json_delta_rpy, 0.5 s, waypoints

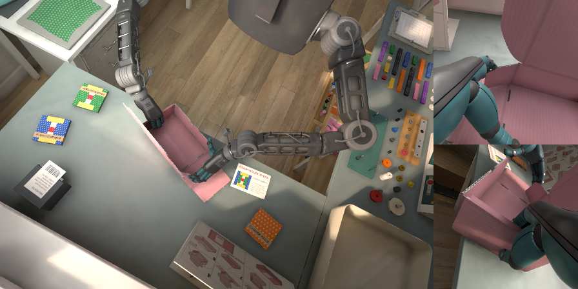R 502 -187 807, 4 7 -100, 30 95 8, 3, tips 14 40 122, 20 58 124, 4 59 124, -12 60 121. L 548 51 846, -6 -68 -73, -97 -13 20, 96, tips 15 36 106, 21 -130 107, 4 -130 108, -12 -131 105. Base. Camera 831 167 1814, -36 -8 -93, -53 84 13

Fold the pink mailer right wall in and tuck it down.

{"right": {"position": {"x": -0.4, "y": -0.3, "z": -1.7}, "rotation": {"roll": 0.0, "pitch": 0.0, "yaw": -0.2}, "grip": 0.00, "thumb": {"thumb_x": 4.0, "thumb_y": 22.0, "thumb_z": -10.0}, "index": {"index_x": -0.5, "index_y": -15.5, "index_z": -6.7}, "middle": {"middle_x": 0.3, "middle_y": -9.5, "middle_z": -4.5}, "ring": {"ring_x": 0.3, "ring_y": -2.5, "ring_z": -0.9}}, "left": {"position": {"x": 4.9, "y": -4.8, "z": -10.0}, "rotation": {"roll": 0.0, "pitch": -1.6, "yaw": -0.3}, "thumb": {"thumb_x": 0.2, "thumb_y": 0.4, "thumb_z": -0.5}, "index": {"index_x": 0.0, "index_y": 0.6, "index_z": -0.4}, "middle": {"middle_x": 0.1, "middle_y": 0.1, "middle_z": -0.7}, "ring": {"ring_x": 0.0, "ring_y": -0.1, "ring_z": -0.1}}, "base": {"forward": 0.1, "left": 0.0, "turn_left": 0.0}}
